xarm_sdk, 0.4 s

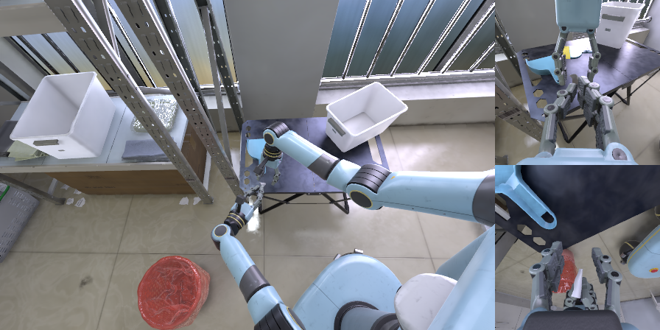R 593 -135 438, -8 29 -95, -97 -25 0, 46. L 576 -76 468, 25 -93 -28, -97 -25 -1, 2. Camera 310 131 1287, 40 -26 -88, -69 -72 -9
right.set_servo_cartesian([593.1, -135.5, 437.6, 179.7, 17.7, -75.3])
right.set_gripper_position(376)
left.set_servo_cartesian([575.7, -75.9, 467.5, -178.4, -74.0, -76.9])
left.set_gripper_position(13)

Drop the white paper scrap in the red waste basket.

right.set_servo_cartesian([593.1, -135.5, 437.5, 179.8, 17.7, -75.4])
left.set_servo_cartesian([567.4, 8.6, 473.5, -178.1, -70.8, -76.1])
left.set_gripper_position(0)
